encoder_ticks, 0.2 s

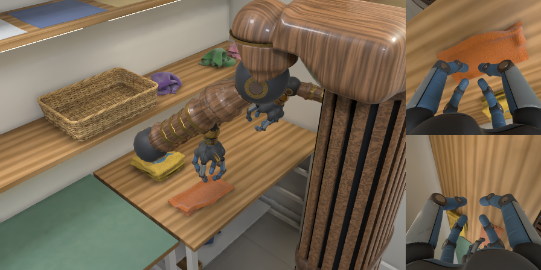R joints -57 -41 48 129 16 -66 -112, 516 -359 229, 57 0 -82, -58 71 -41, 49, tips 0 -35 179, 34 0 179, 0 34 179, -35 0 179. L joints 24 51 -110 91 46 -77 9, 526 -28 97, 5 4 -100, -32 95 2, 40, tips 0 30 179, 29 0 179, 0 -30 179, -29 0 179. Torso joints 581. Base. Camera -407 936 1196, 59 -59 -55, -72 -69 -3
1404,1586,2598,3514,2234,1303,769,49,0,-35,179,34,0,179,0,34,179,-35,0,179,2321,2632,801,3088,2569,1168,2152,40,0,30,179,29,0,179,0,-30,179,-29,0,179,581,0,0,2048

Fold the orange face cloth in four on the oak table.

1403,1586,2601,3514,2236,1303,767,49,0,-35,179,34,0,179,0,35,179,-35,0,178,2267,2610,835,3038,2563,1159,2216,40,0,29,179,30,0,179,0,-30,178,-30,0,179,581,0,0,2048
